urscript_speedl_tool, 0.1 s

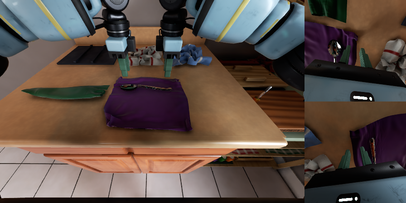R 56 213 343, 0 100 0, -2 0 -100, 31. L -102 214 349, -2 100 0, 4 0 100, 29. Base. Head 0 49. Camera 1157, 0 75 66, 100 0 0

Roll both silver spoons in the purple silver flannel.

speedl(in_tool([0.000, 0.005, 0.025, 0.00, 0.00, 0.00]), a=5) # right
rq_move(184) # right
speedl(in_tool([-0.001, -0.005, 0.021, 0.00, 0.00, 0.00]), a=5) # left
rq_move(189) # left
set_base([0.000, 0.000, 0.00])
set_head([0.00, 0.00])
